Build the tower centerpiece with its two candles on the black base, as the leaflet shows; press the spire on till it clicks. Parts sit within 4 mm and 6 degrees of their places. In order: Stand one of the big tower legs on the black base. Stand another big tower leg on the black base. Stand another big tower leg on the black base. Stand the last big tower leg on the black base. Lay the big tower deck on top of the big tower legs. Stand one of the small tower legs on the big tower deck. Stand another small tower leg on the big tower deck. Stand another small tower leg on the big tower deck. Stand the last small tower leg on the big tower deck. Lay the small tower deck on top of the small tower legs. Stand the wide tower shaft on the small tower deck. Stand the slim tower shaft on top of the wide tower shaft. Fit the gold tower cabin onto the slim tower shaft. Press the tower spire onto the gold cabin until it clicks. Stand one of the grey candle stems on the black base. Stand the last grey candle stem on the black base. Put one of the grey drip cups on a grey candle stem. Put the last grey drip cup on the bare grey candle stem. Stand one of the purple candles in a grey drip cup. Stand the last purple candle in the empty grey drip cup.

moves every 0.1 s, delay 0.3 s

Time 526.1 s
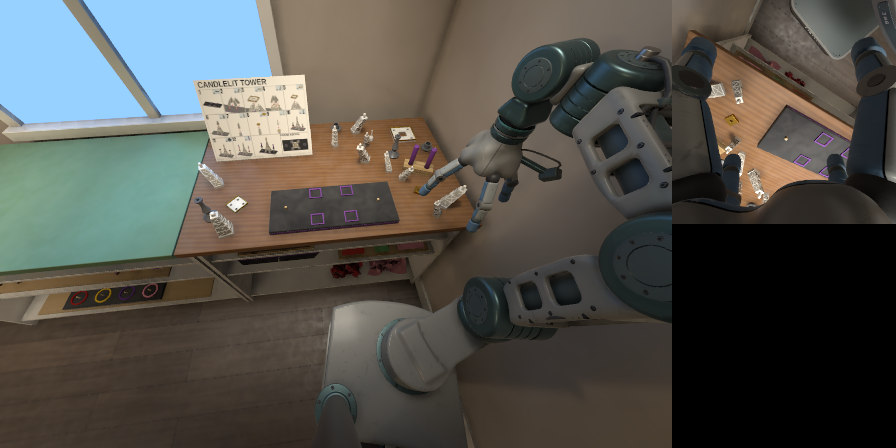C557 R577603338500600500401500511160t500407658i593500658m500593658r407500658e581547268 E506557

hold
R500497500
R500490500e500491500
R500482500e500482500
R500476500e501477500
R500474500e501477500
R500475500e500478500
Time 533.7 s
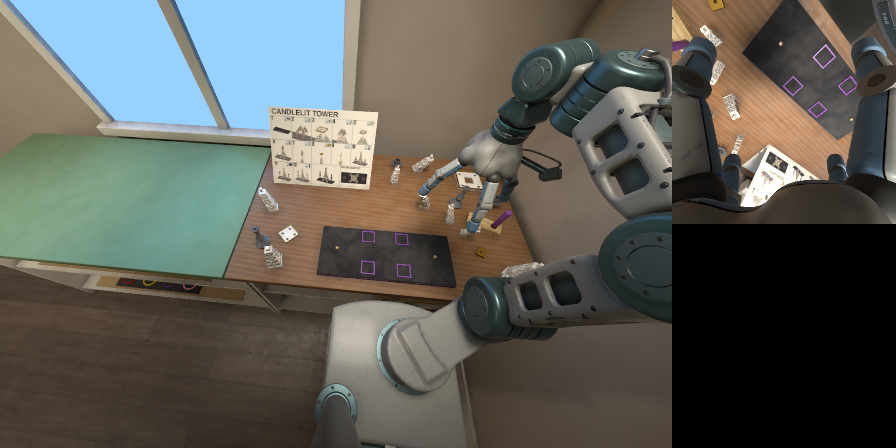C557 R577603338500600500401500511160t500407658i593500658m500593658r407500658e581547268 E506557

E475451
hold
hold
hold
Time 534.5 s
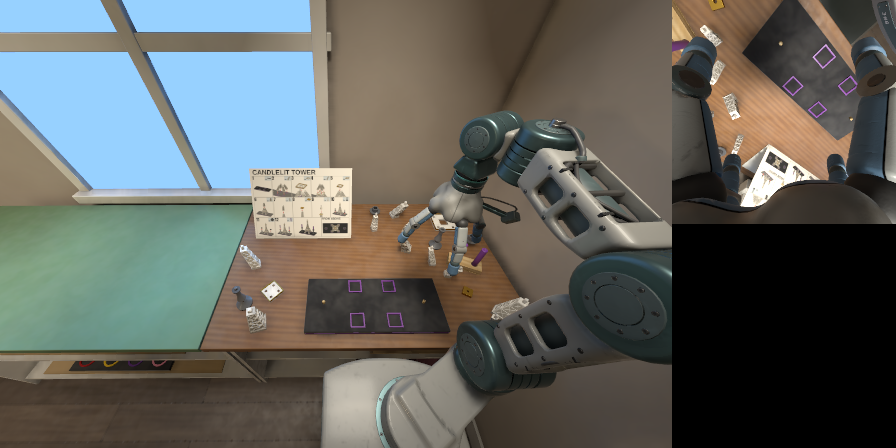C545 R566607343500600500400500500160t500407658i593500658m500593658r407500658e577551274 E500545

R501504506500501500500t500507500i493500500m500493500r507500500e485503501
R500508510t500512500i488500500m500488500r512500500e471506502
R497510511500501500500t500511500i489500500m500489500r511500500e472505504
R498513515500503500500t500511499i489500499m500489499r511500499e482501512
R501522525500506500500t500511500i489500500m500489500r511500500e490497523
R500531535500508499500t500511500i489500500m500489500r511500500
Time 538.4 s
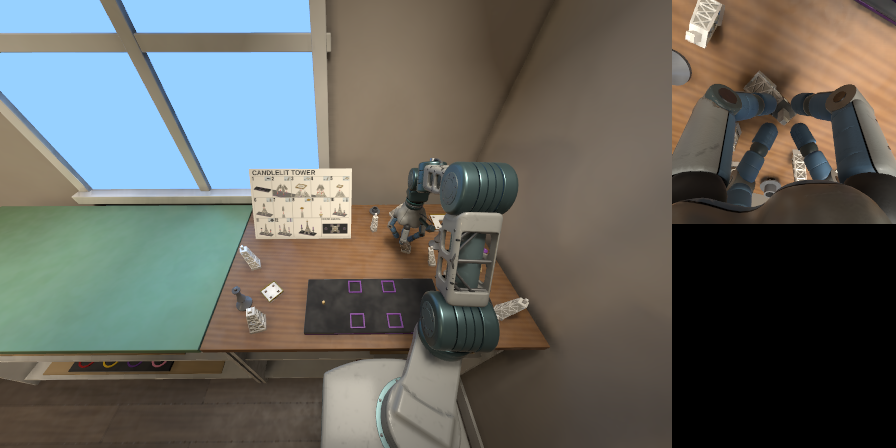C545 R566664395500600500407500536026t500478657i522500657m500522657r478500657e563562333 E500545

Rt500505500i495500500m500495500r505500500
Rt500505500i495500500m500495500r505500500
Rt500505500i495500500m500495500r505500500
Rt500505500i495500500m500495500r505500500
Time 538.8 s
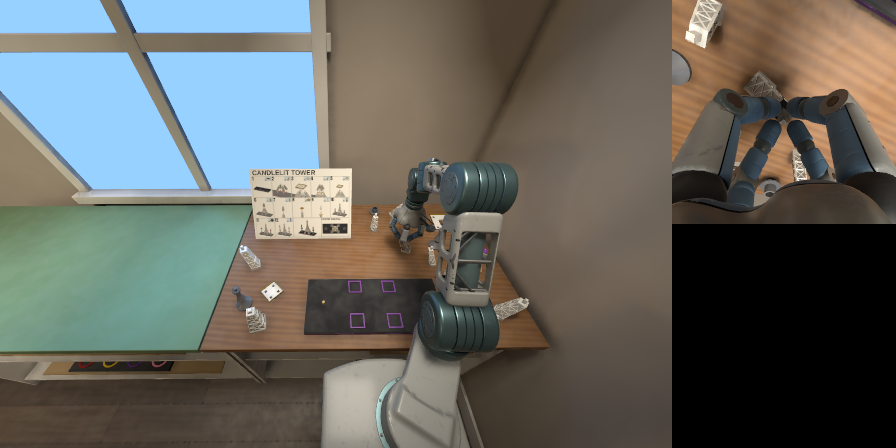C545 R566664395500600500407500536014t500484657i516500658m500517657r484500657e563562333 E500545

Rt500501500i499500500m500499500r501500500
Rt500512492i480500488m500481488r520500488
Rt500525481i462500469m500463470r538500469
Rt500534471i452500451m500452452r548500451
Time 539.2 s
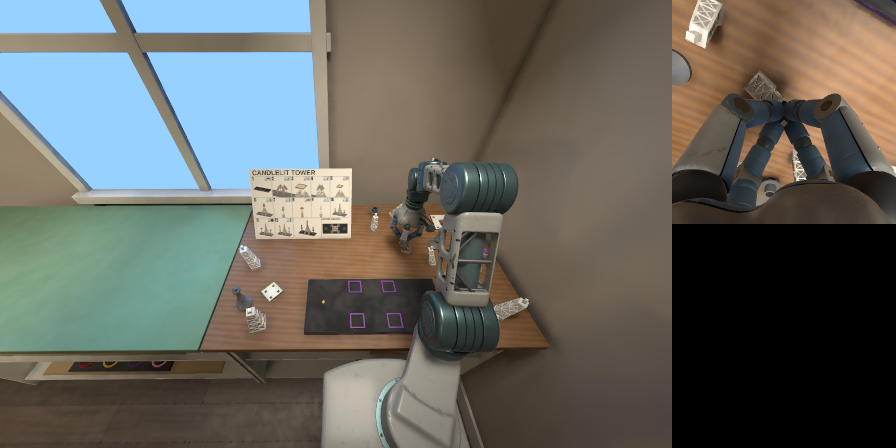C545 R566663395500600500407500536006t500488658i513500659m500513658r487500659e563562333 E500545

R500498500t500533473i453500452m500454453r547500452
R500495500t500532474i454500453m500454454r546500453
R500490500
R499486500
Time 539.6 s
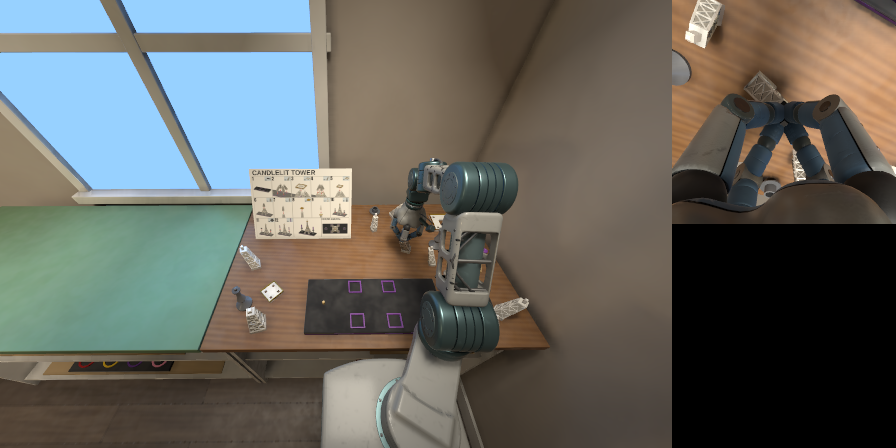C545 R566664395500600500407500536002t500490656i510500657m500511657r490500657e563562332 E500545

R499487500
R500493500
hold
hold
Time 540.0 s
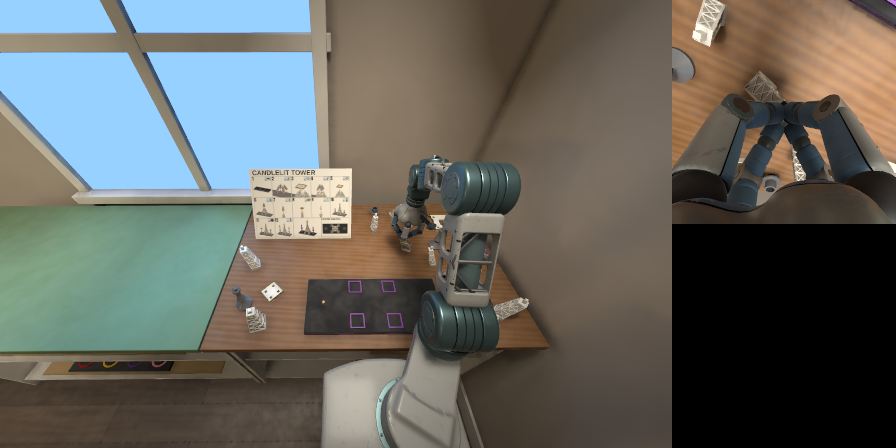C545 R566659395500600500407500536001t500490656i510500657m500511656r490500657e563561331 E500545

hold
R498491496500498500500
R495484490500496500500
R489486477500494500500
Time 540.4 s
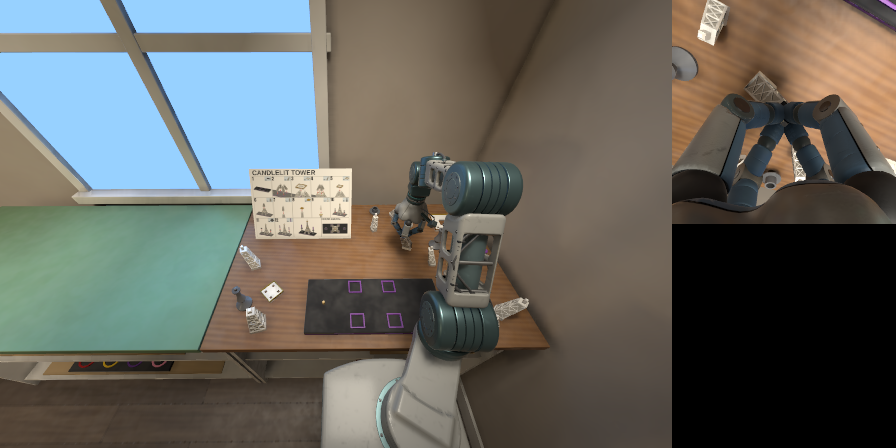C545 R566658394500600500407500536001t500490656i510500657m500511656r490500657e563560330 E500545

R482493464500492500500
R478497456500491500500
R477499453500490500500t500531475
R476500453499490500500
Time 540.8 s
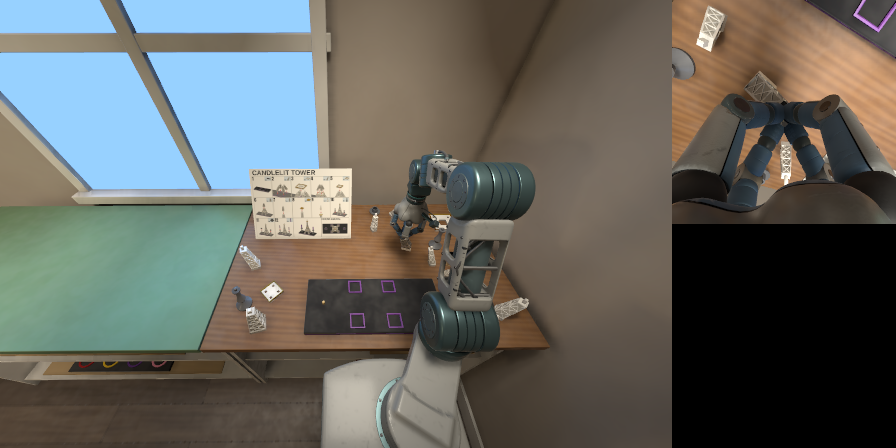C545 R561653385500600500404500528001t500490656i510500657m500511656r490500657e562556321 E500545

R476500453499490501500
R477500454499490501500
R478499456499491500500
R480500462499492500500e509500472
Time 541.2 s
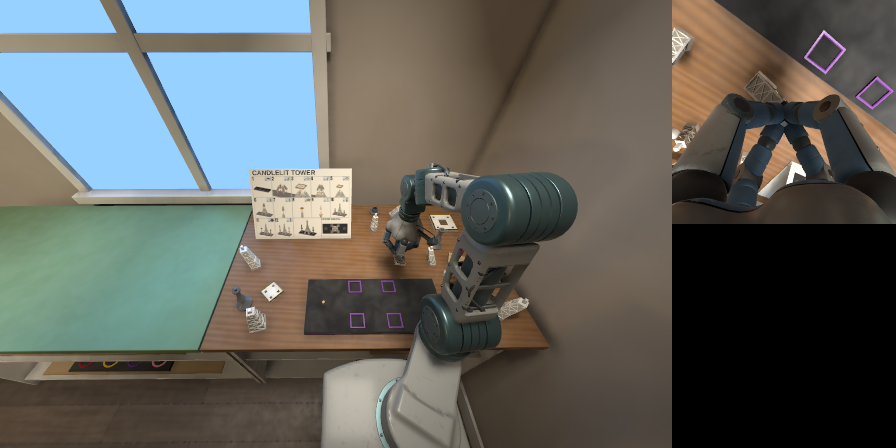C545 R550653363499600501401499512001t500490656i510500657m500511656r490500657e561551303 E500545

R484501469499493501500e513500481
R491505479498495501500e510500492
R494507488e505500500
R496506495499499500500
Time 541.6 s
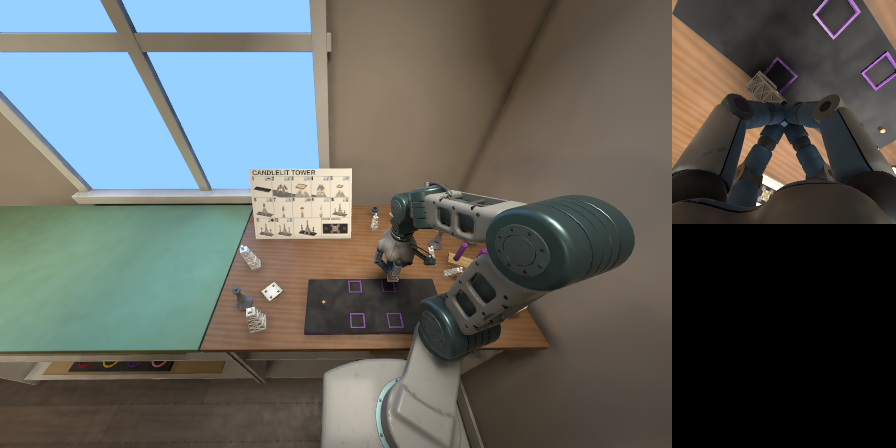C545 R542654348499600500400499501001t500490656i510500657m500511656r490500657e564551291 E500545

hold
hold
hold
hold
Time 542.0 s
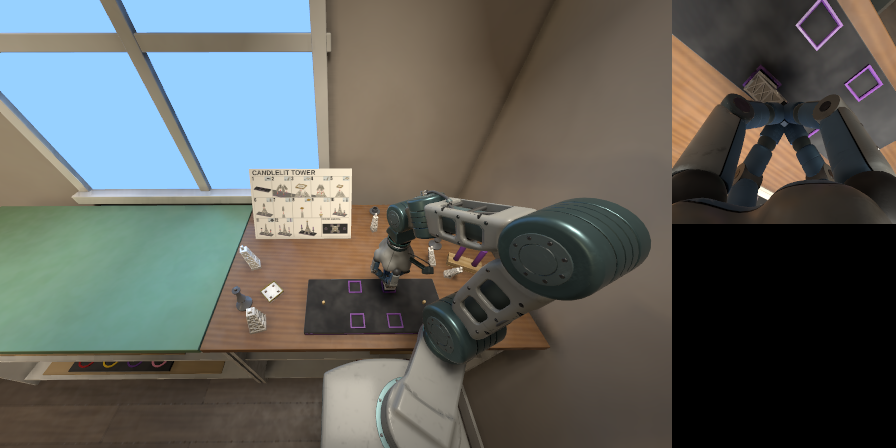C545 R541656345499600499400499499001t500490656i510500657m500511656r490500657e565551290 E500545

R500500500
R500502500
R500503500
R500503500e504499503
R500504500t500531477e504499504
R500504500e502500504
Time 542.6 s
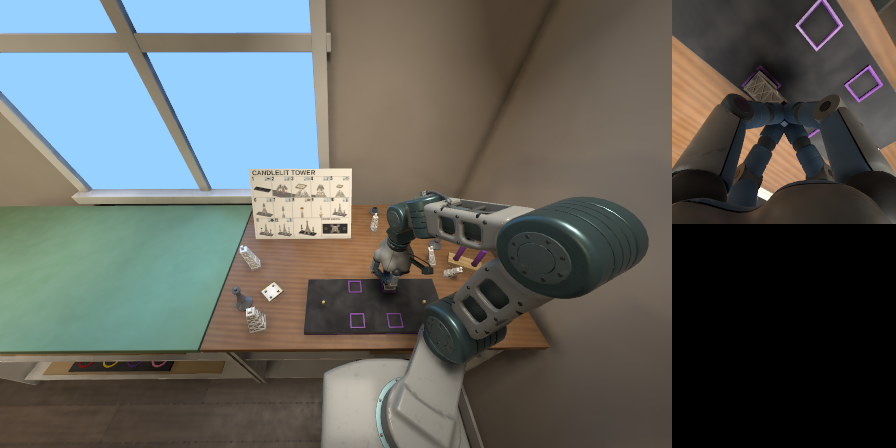C545 R541656345499600499400499499001t500490656i510500657m500511656r490500657e565551291 E500545

R499503500e502500503
R500502500
R501501500501500501500
hold
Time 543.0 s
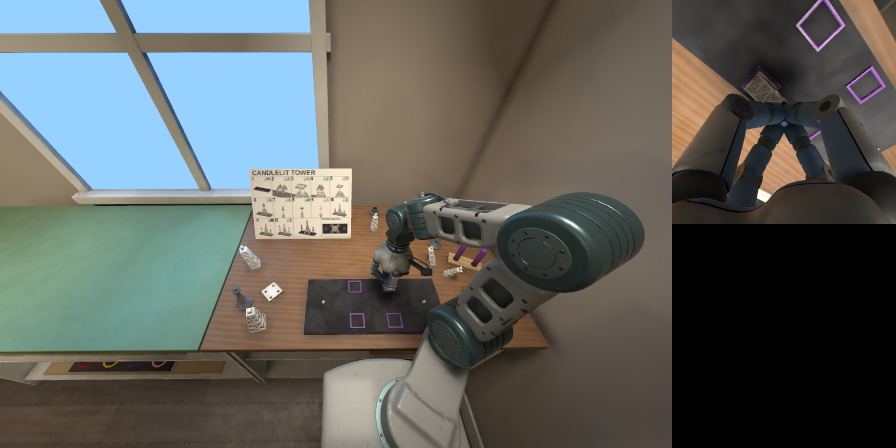C545 R541658345499600499400499499001t500490656i510500657m500511656r490500657e567551293 E500545

hold
Rt500524483i461500467m500462467r539500467
Rt500509495i485500491m500485491r515500491
Rt500499500i501500500m500501500r499500500
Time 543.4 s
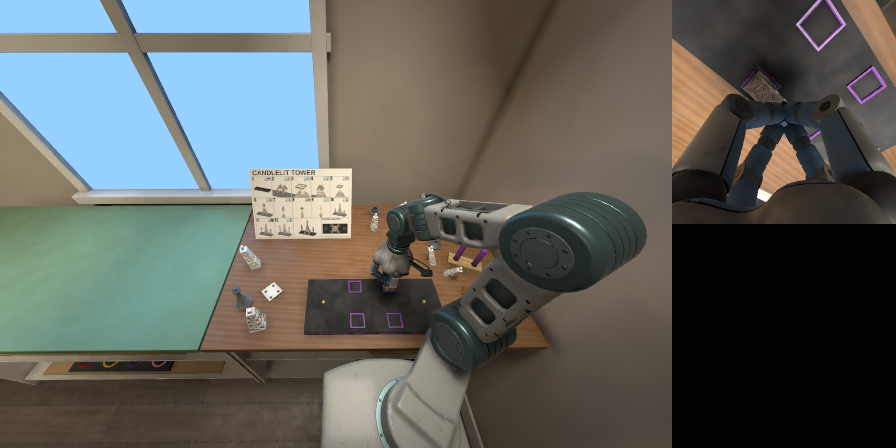C545 R541658345499600500400499499004t500489656i511500657m500512657r489500657e567551293 E500545

Rt500497500i503500500m500503500r497500500
Rt500495500i505500500m500505500r495500500
Rt500492501i508500500m500507500r492500500
Rt500493501i508500500m500507500
Ri505500500m500504500
R500498500
R500490500
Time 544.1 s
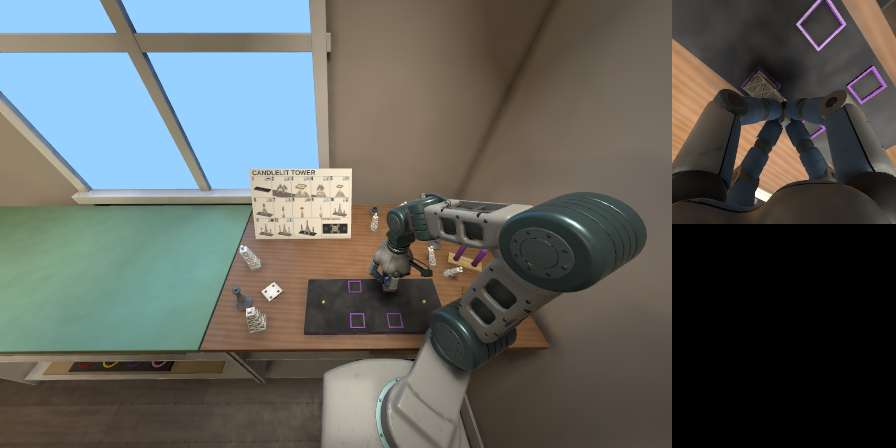C545 R541658345498600500400498499019t500481657i519500657m500519657r481500657e567551293 E500545

R502481500500502500500t500495500i505500500m500505500r495500500
R516481498500512500500e513500485
R533487495499522499500
R546493493499529500500
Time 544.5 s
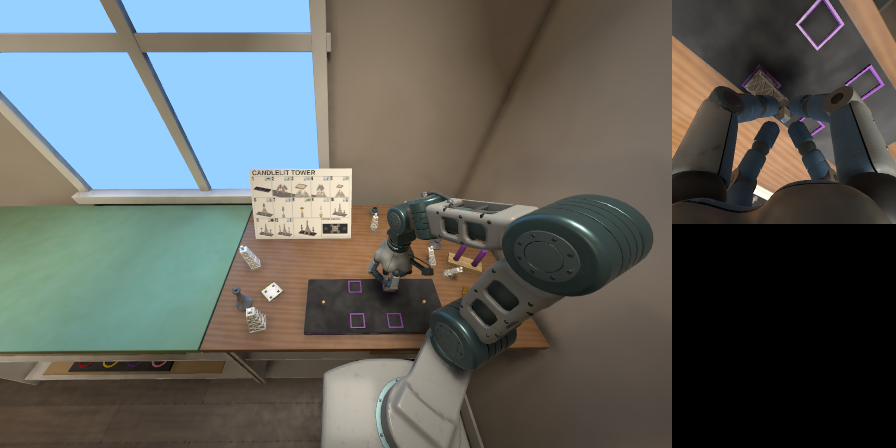C545 R541654345498600500400498500023t500478657i522500657m500521657r479500657e568551290 E500545

R550498492499532500500
R551500492500533499500
R552500493500533499500
R552500493500533499500
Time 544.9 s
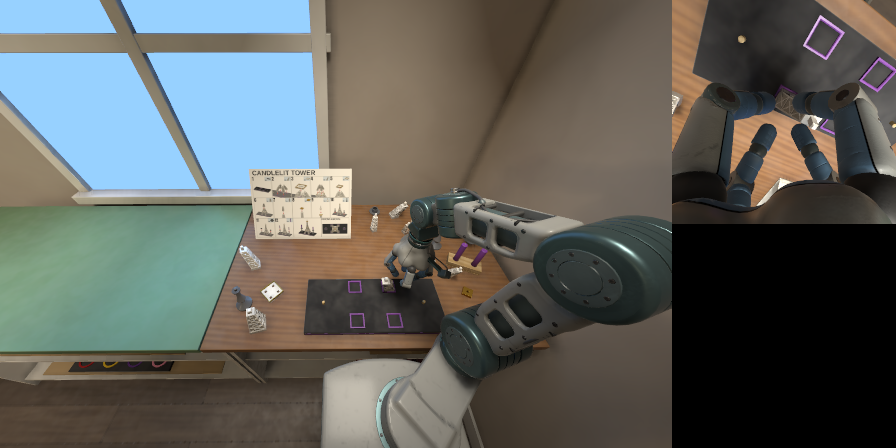C545 R559651343498600499408499539031t500475657i526500657m500525657r475500657e574551281 E500545

R552500492499533499500
R552500492500533500500
R552500492500533499500
R552500492500533499500
